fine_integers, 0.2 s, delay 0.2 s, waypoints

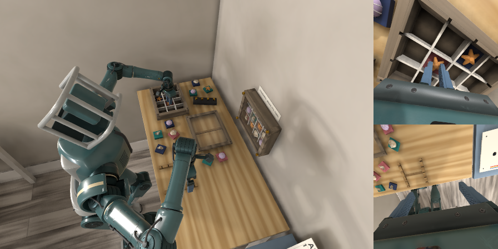R 358 -213 321, 0 0 -100, 0 -100 0, 110. L 439 466 41, 0 0 -100, -32 95 0, 17. Base. Camera 242 -619 1180, 17 60 -78, 96 -28 0
35781,-21338,32110,-31413,-3,-4,11000,43861,46568,4119,5085,-30982,-4,1664,0,0,0

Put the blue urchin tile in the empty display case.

35782,-21337,32110,-31413,-4,-4,11000,43861,46568,4719,5078,-30932,-67,1660,16,-45,-6
